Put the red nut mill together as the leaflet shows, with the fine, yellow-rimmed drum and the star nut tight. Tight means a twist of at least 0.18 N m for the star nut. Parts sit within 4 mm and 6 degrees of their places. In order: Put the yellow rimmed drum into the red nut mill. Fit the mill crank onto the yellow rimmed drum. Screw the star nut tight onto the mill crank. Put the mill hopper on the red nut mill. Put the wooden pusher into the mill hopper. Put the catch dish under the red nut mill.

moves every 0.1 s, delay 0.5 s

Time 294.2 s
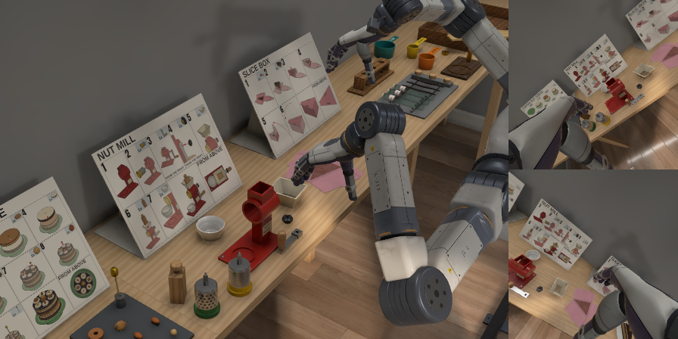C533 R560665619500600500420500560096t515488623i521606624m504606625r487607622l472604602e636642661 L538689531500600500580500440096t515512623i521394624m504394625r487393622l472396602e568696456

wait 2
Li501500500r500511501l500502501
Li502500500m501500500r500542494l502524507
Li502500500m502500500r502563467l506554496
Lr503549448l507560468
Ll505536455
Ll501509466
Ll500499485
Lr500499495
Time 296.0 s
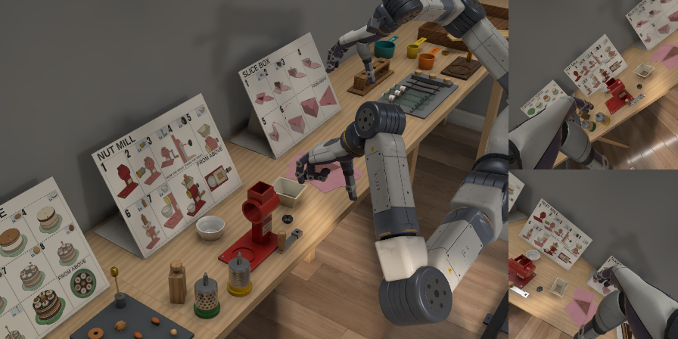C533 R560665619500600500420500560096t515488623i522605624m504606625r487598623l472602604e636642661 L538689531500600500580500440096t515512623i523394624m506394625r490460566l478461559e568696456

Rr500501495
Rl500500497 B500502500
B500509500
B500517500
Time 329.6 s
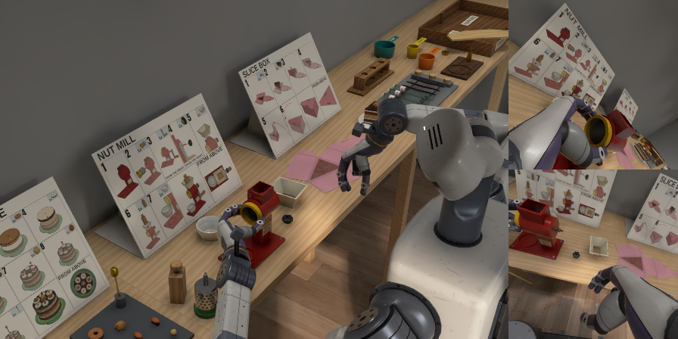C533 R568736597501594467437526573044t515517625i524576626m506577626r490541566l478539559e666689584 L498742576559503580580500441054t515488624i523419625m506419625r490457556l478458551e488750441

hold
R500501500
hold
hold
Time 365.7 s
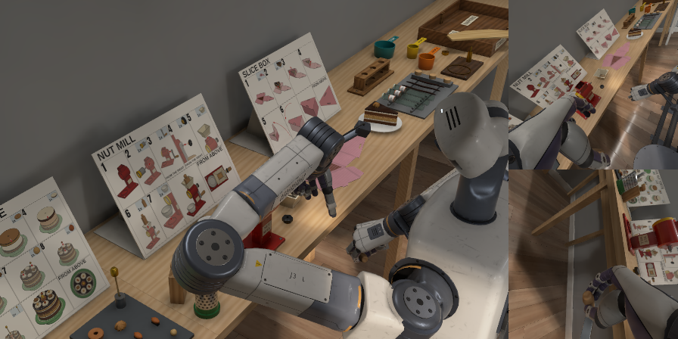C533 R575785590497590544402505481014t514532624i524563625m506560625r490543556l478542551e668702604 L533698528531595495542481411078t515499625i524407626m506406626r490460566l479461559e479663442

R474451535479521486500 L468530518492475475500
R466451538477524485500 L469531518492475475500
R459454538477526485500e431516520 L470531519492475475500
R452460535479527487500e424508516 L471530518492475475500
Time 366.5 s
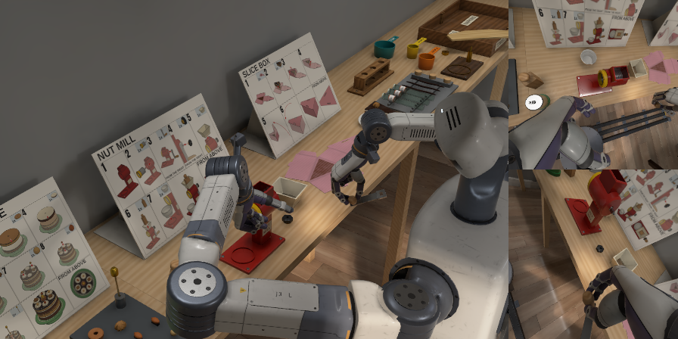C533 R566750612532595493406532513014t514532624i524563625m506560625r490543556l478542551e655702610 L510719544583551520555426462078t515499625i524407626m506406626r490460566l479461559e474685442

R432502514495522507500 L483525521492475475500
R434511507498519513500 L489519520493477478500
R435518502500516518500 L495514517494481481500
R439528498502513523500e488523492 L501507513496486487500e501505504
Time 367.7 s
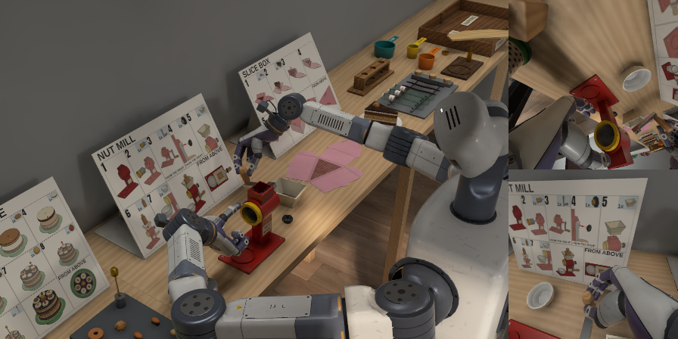C533 R493746628476579443424521562014t515532624i524563625m506560625r490543556l478542551e599715608 L491742567560499580486401510078t515499625i524407626m506406626r490460566l479461559e476706450

L500500500
hold
hold
R500502500 L502500503
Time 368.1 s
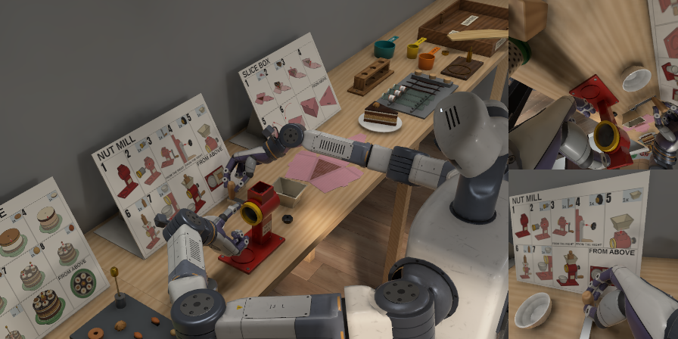C533 R486756627459574446422502563014t515532624i524563625m506560625r490543556l478542551e601725605 L491742567560499580486401510078t515499625i524407626m506406626r490460566l479461559e476706450

R500506500499501500500 L505500507
R500510501497501501500 L509500512
R501513502497502502500 L511500515
R501512502497501502500 L511500515
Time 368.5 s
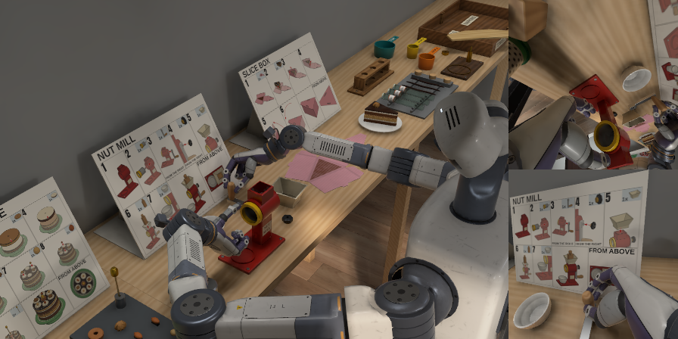C533 R486756627458573446422501563014t515532624i524563625m506560625r490543556l478542551e601726605 L491742567560499580486401510078t515499625i524407626m506406626r490460566l479461559e476706450

R500509501 L508500511
R499505500 L506500508
R500505499 L503500505
Rt503523491i497486495m500491496
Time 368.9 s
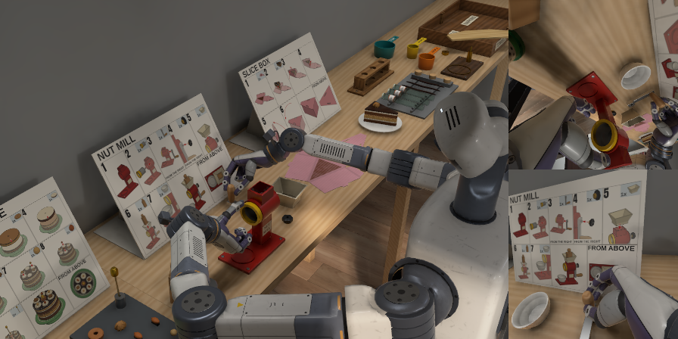C533 R486759627457572445423502563014t515532624i524563625m506560625r490543556l478542551e601727605 L494742570560499580486402510078t515499625i524407626m506406626r490460566l479461559e476706452

hold
hold
hold
Rt503524491m499490496
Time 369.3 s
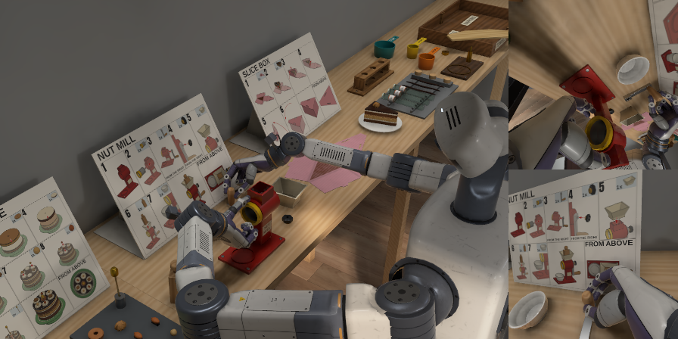C533 R486761628455570444423502564014t516532624i525563625m506559625r490543556l478542551e601729603 L497742575560499580486401510078t515499625i524407626m506406626r490460566l479461559e477707457

hold
Rt503525491 L499500500
Rt502524491
hold
L499501501
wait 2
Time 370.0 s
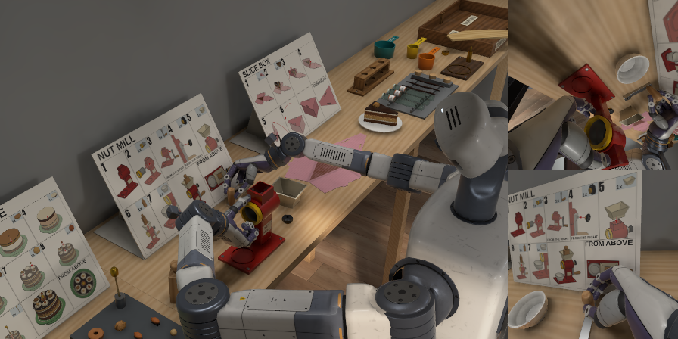C533 R486762628455570444423502564014t517532624i524563625m506560625r490543556l478542551e601729603 L497742575560499580486401510078t515499625i524407626m506406626r490460566l479461559e477707457

Rt501512497i499493498m500495498 L500500501t500489500i500511500m500511500
R500503500t499500500i500499500m500499500
R500502500t500498500i500502500m500502500 Lt500490500i500511500m500512500
Rt500497500i500504500m500505500 Lt500492500i500504500m500505500
R500500499t500490500i500510500m500514500r500499502l500499501 L500500500t500495500m500503499r500500499
R500497500t499487500i500512500m500515500r500498504l501497503 Lt502480497i499509499m500509497r500500497l500499498
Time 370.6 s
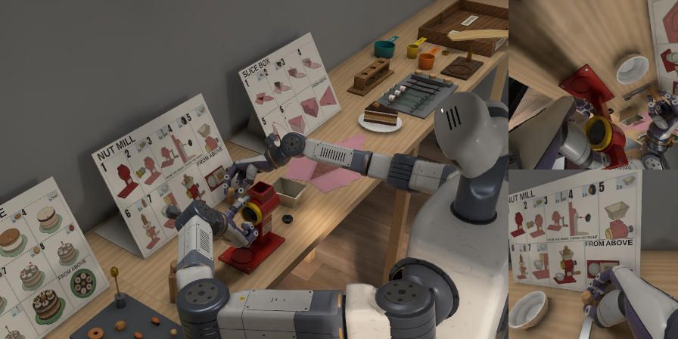C533 R486762628455570444423502564014t516532624i524563625m506560625r490543556l478542551e601729603 L497742575560499580486401510077t515499625i524407626m506407626r490460566l479461559e477707457

R502491502t499491500i500508500r500499503l500499504 Lt503466492i498516497m499517495l500500497
R503482503r500499506l500499503 Lt503463491i498519497m499519495r500500497l501500497
R504469504503495501500l500501504 Lt503461489i498522496m499522494r500500497l501499498
R505460504507488501500r500499505l501499504 Lr500500497l501499498
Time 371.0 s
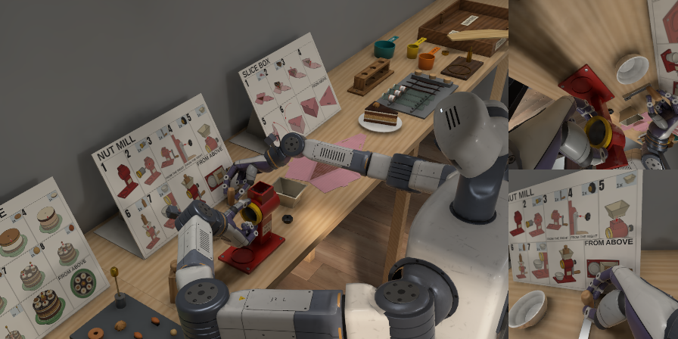C533 R486762628456570444423502564021t516528624i524566625m506563625r490543556l478542551e601729603 L497742575560500580486401510057t515490625i524418626m506417626r490460566l479461559e477707457

R507462500512479502500r500500502l501499504 Lr500500497l500500498
R508470494516471503500r500500502 Lt502462490i499521497m500521495r500500497l500500498
R509479489519467503500e483481502 Lt502464491i499520497m500520495l500500498
R509485487519466503500e483481500 Lt501466492i498518497m500518496r500499497l500499498
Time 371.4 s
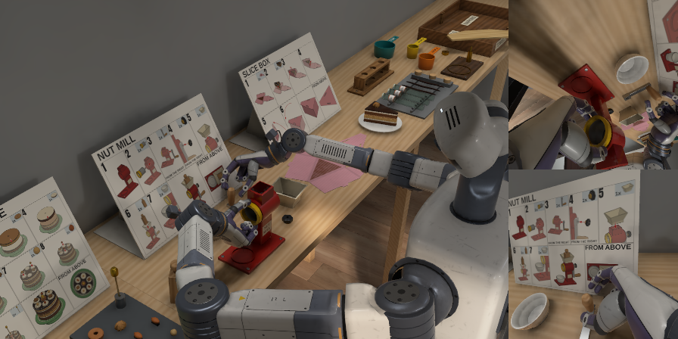C533 R487757628456570444423502563044t515518624i524576625m506576625r490541562l478540555e602728604 L497742575560499580486401510054t515487624i524419625m506418625r490460563l479461556e477707457

R509492485519466503500e482484498 L501500500499500500500t501469493i498516497m500516496
R510497484519465503500e482486496 L501500501t501472494i499515498m500515497l500499499
R510503484519466503500e484489496 L501500501499500501500t501473495i499514498r500499499l500499499
R510507484519466503500 L500500501499500501500t501474495m500514497
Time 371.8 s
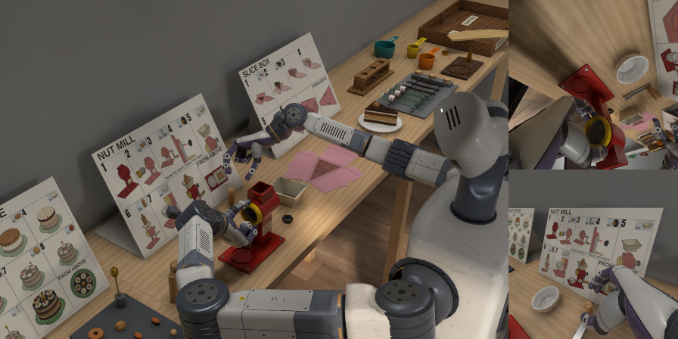C533 R491743628471579446407490535044t515517624i524576625m506577625r490540566l479539559e599721606 L497742575560499580486401510054t515488625i524419625m506419625r490460559l479460553e477707457

R510514483520465503500 Lt502472495m500515497r499499499
R510519485519466503500 Lt502470494i498515498m500516496r499499499
R508524487517469503500 Lt503467493i498517498m500517496
R507527489515473502500 Lt503465492i498518497m500518495
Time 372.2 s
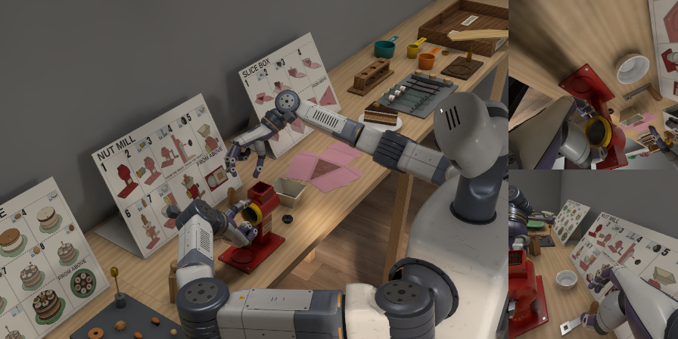C533 R495741622491592461403484484044t515517624i524576625m506577625r490540566l479539560e592715606 L497742575560500580486402511054t514488624i524419625m506418625r490459557l478459552e477707458

R505524493511481501500 Lm500519495r500499500
R502519496507488501500
R501510499503494501500
R500505500
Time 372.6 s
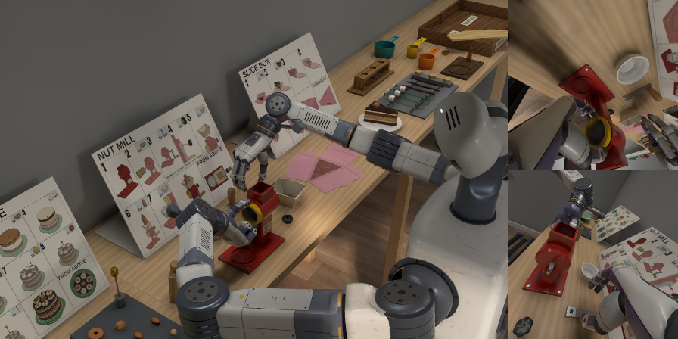C533 R499747616500599485422491438044t515517624i524576625m506577625r490540566l479539560e587713604 L497742575560501580487402511054t514488624i524419625m506419625r490458556l478458551e477706458

hold
hold
Lt503466492m500518496
hold
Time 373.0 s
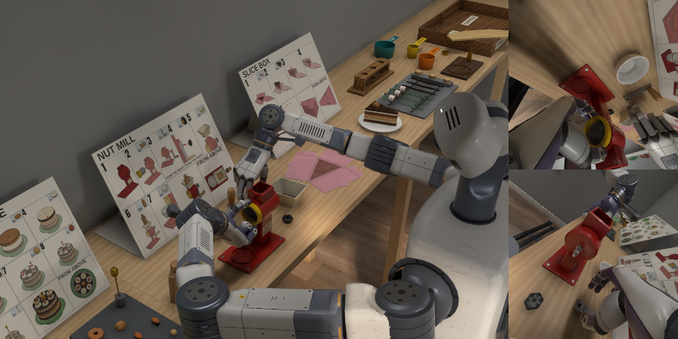C533 R501756614500600500440500420044t515517624i524576625m506577625r490540566l479539560e585715602 L497742575560501580487402511054t514488624i524420625m506419625r490457556l478458551e477706458

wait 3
L502500501
Lt503467493i499517498m499517496
hold
hold
R500509500t500504500i499496500m500496500
R499518500 Lt503468493i498516497
R499525500t500501500i500499500m500501500 Lt502469493m500516496
R499526500500499500500t500509498i500496499m500497499r500500499l500501499
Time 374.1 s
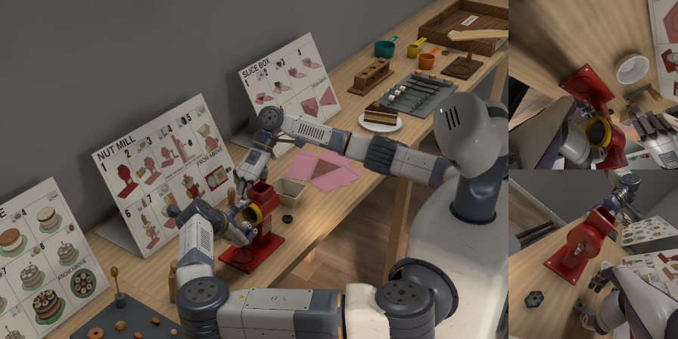C533 R501757614500600500440500420044t515517624i524576625m506577625r490540566l479539560e585715602 L497742575559501580487402511054t515488624i524420626m506419625r490457556l478458551e477706458

R500522500t500499500i500499500m500500501r500500499l500501500
R500515500t500508499i500495500m500495500r500500499l500500499 Lt503468493
R500507501t500498501i500501501m500501501r500500501l500500501
Rt500498501i500501500m500499500r500500501
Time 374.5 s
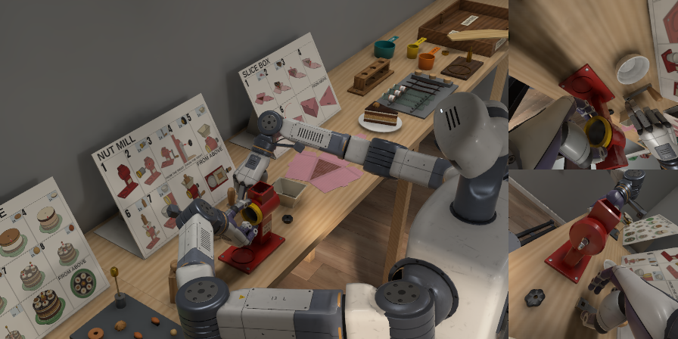C533 R501761614500600500440500420037t515520624i523573625m506573625r490540566l479539560e585717601 L497742575559501580487402511054t515488624i524420625m506419625r490457556l478458551e477706458

Rm500501500
Ri500502500
Rt500497500
Rt500510500i500489500m500488500
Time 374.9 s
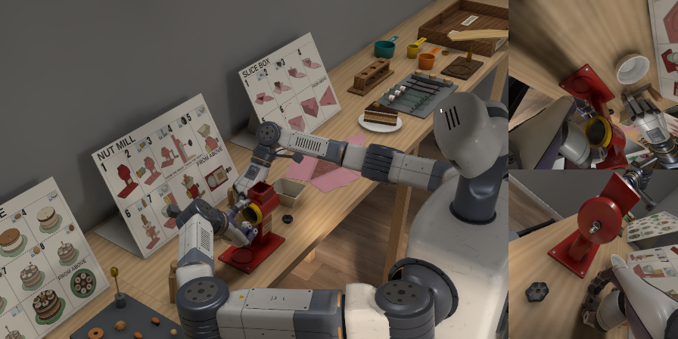C533 R500769614500600500441500419030t515525624i524570625m506571625r490540565l478539559e583720599 L497742575559501580487402511054t515488624i524420625m506419625r490457556l478458551e477706458

R500501501t500509498i500496499m500496499r500500499l501500499
Rt502524493i499489497m499490496r500500497l501500497
Rt504535485i498483494m499485493
Rt504532486i497481494m499483493r500500497l501500497
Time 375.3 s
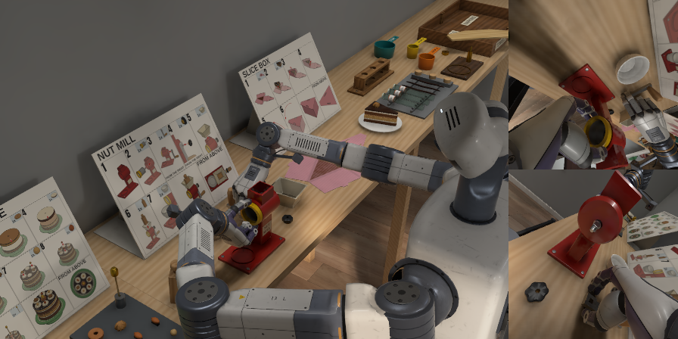C533 R500769614500600500441500419033t515524624i524572625m506572625r490540566l478539560e583720599 L497742575559501580487402511054t515488624i524420625m506419625r490457556l478458551e477706458

R500500500500501500500r500500497
Rr500500497l500500498
Rt503532485m500485494r500500497l500500498
R500497501r500500497l500500498 L501500501502500504500
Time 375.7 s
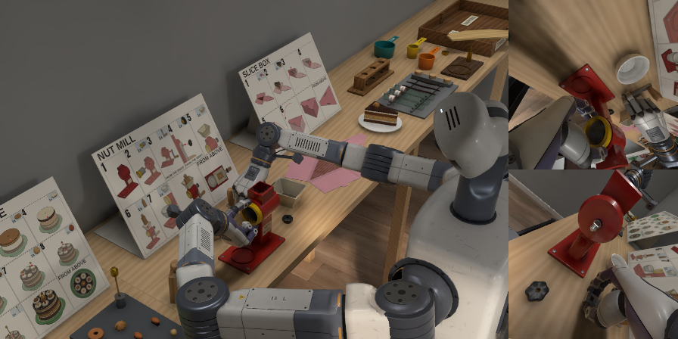C533 R500769614500600500441500419017t516533623i524566625m506565624r490540564l479539558e583720599 L497742575559501580487402511054t515488624i524420625m506419625r490457556l478458551e477706458

R500490501500499500500 L501500501507500511500
R501477501497503498500m499485493r500501497l500501498e500487505 L501500501513500519500e496494488
R502464502491510494500 L501500501518500527500
R505455504485517491500 L501500501521500532500
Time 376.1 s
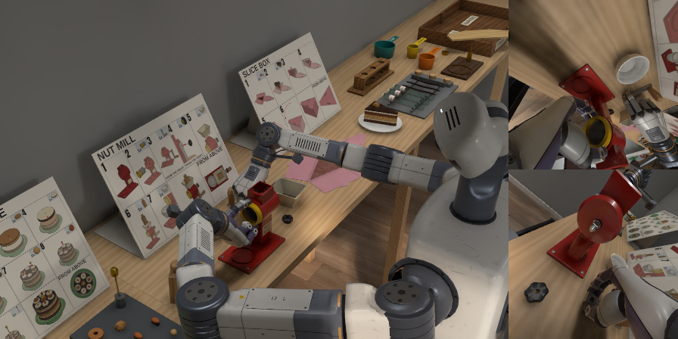C533 R500769614500600500441500420016t516533623i522565625m505564624r490540561l479540555e583720599 L497742575559501580487402511054t515488624i524420625m506419625r490457556l478458551e477706458

R508452505479522488500r500501499l500501499 L501501501523501534500
R511455506477525486500 L501500501521501530500
R513461505476526485500 L501500500517500524500
R514467505476526485500t503531485r499502499 L502500501511500516500t501468493e498485499
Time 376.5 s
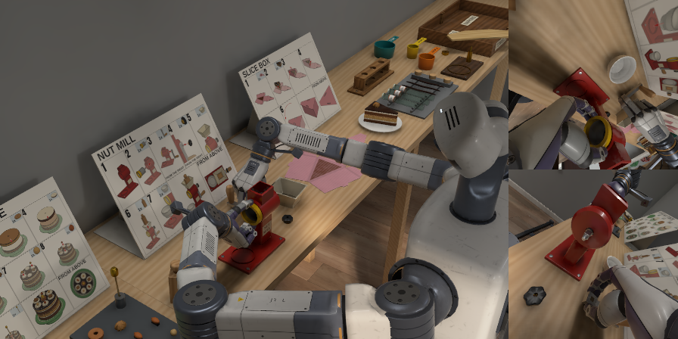C533 R500763614502600497438499421016t515533623i522565625m506564625r490541558l479540553e583718600 L497742575559501581504400498054t515488624i524420625m506419625r490457556l478458551e477705455

R515473505476525485500 L502500501505500508500
R516478504476525485500e527508511 L501500501
R516483503476526486500e535513512
R517489503476526485500e539516510
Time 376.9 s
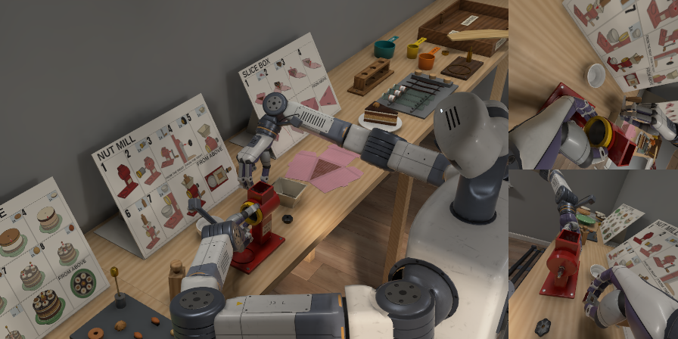C533 R504745615512593466416491446016t515533623i522565625m505564625r490542557l478541551e583711602 L497742575559501580544416468054t516488624i524420625m506419625r490457556l478458551e475703449

R518494502476526485500
R517500501476526485500
R517504500476526486500
R516509498476526486500 Lt500468493
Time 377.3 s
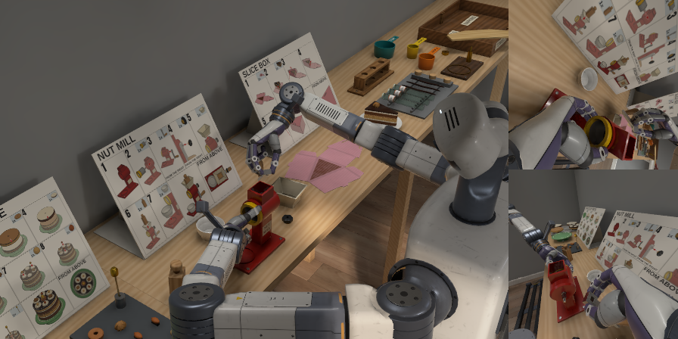C533 R510733615511573433402498482016t515534623i522565625m505564625r490543556l478541551e591712606 L497742575559501580553424462054t516488624i524420625m506419625r490457556l478458551e475700449

R515513496476526485500
R514518494476526485500e549510498
R512521492476526485500e547505497
R508522489477524486500e541502496
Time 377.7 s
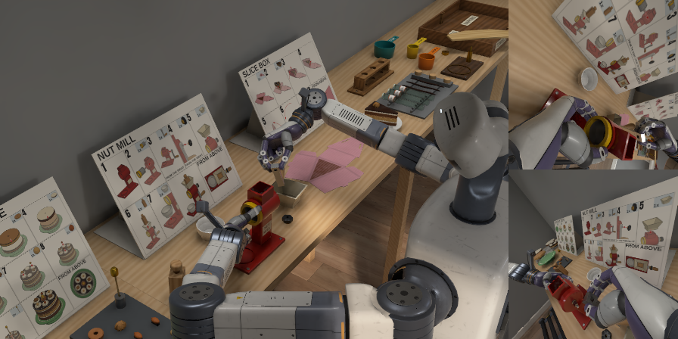C533 R516730615494546411403518516016t515534623i522565625m505564625r490543556l478541551e608719610 L497742575559501580553424462054t516488624i524420625m506419625r490457556l478458551e475700449

R504520486479522488500e532500496
R500515486484517491500e520498498
R498509488490511494500
R497503493495505497500t503531486m500483492
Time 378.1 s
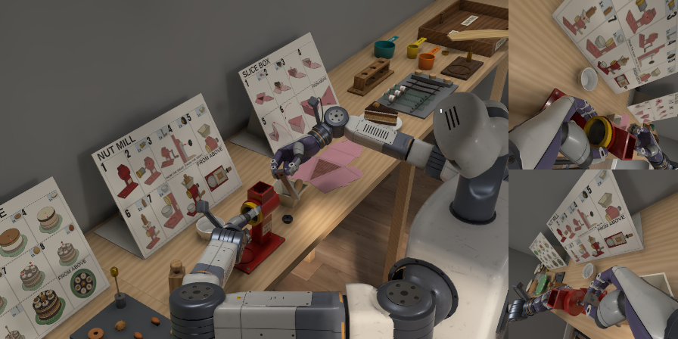C533 R521735612466518408419545539016t514534623i522565625m505564625r490543556l478541551e628726609 L497742575559501580553424462054t515488624i524420625m506419625r490457556l478458551e475700449

R498501497498502498500
hold
hold
Rt505530486i499484494m499484492
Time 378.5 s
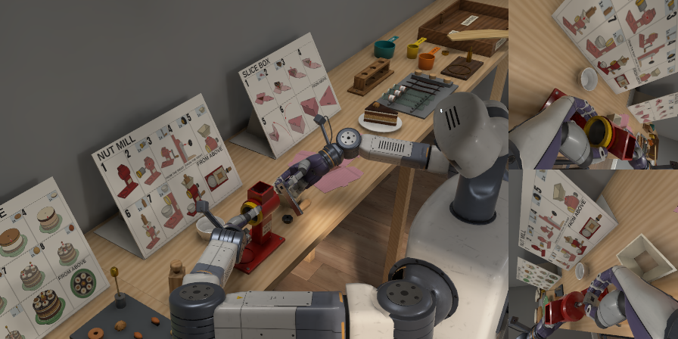C533 R521742607443502418440567543016t514534623i522565625m505564625r490543556l478541551e641726607 L497742575559501580553424462054t515488624i524420625m506419625r490457556l478458551e475700449

hold
Rt506529487i499485495
hold
hold
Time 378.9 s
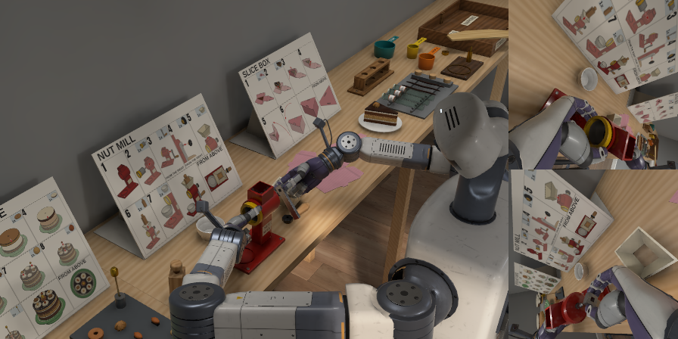C533 R520742606440500420443570543015t512533623i522564625m506564625r490543556l478541551e642725607 L497742575559501580553424462054t515488624i524420625m506419625r490457556l478458551e475700449

R499499498500499498500
R497499495500499495500
R494498492500498492500
R492498489500498491500
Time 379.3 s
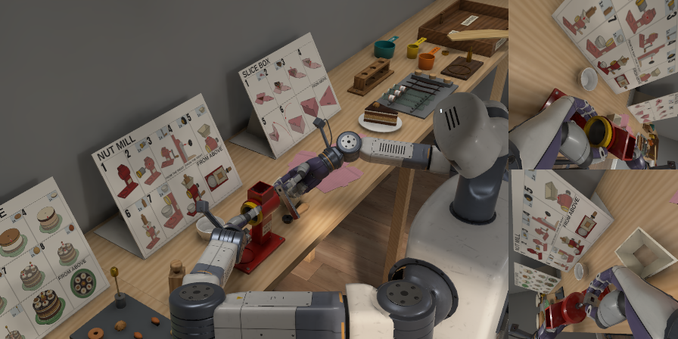C533 R520742606440501420443569543016t513533623i524563625m506565624r490543556l478541551e642725607 L497742575559501580553424462054t515488624i524420625m506419625r490457556l478458551e475700449

R492498490500499494500t506528488m500485493
R494499491500499497500
R496500492
R496500493i497486495 Lt499468493
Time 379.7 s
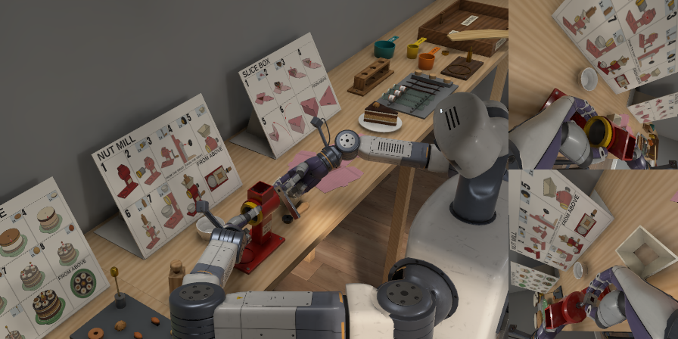C533 R519742605441503419445572543016t513533623i524563625m506565624r490543556l478541551e641725608 L497742575559501580553424462054t515488624i524420625m506419625r490457556l478458551e475700449

R496500494
R497500496
hold
Rt506529488m498484493
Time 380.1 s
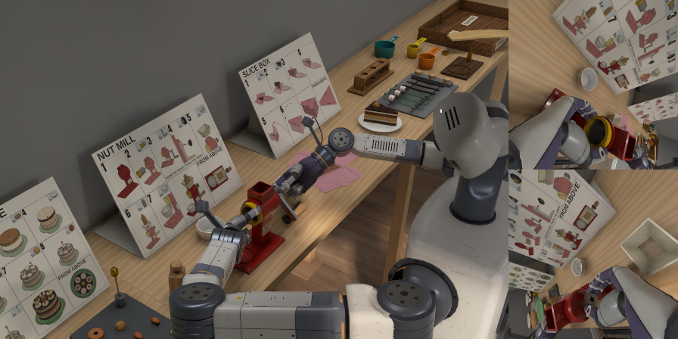C533 R516742601443507418450576541016t514533623i524563625m507564624r490543556l478541551e637723609 L497742575559501580553424462054t515488624i524420625m506419625r490457556l478458551e475700449

hold
hold
R499500497
R498500496
